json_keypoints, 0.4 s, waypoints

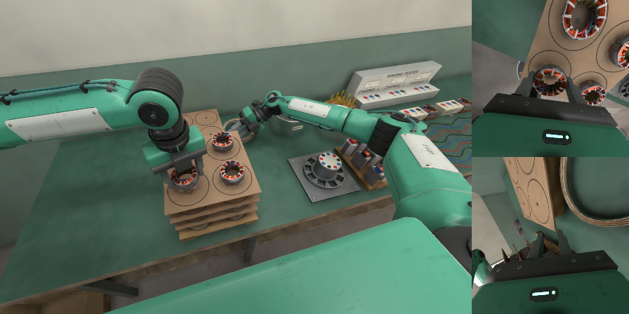R 675 -157 81, 0 82 -57, 0 -57 -82, 28. L 405 25 239, -1 1 -100, 26 -97 -1, 63. Base. Head -16 50. Camera 131 -22 612, 62 -17 -77, -27 -96 0
{"right": {"points": [675.1, -256.1, 149.3, 674.6, -143.8, 100.8, 674.5, -171.2, 61.2]}, "left": {"points": [405.6, 24.6, 359.4, 415.6, -14.8, 239.1, 394.1, 65.5, 239.7]}, "base": [0.0, 0.0, 0.000], "head": [-0.271, 0.870]}

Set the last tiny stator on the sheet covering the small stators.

{"right": {"points": [675.0, -256.0, 149.4, 674.5, -143.6, 100.9, 674.4, -171.1, 61.3]}, "left": {"points": [404.9, 27.0, 360.0, 413.6, -7.7, 239.7, 394.6, 63.0, 240.2]}, "base": [0.2, 0.1, 0.000]}
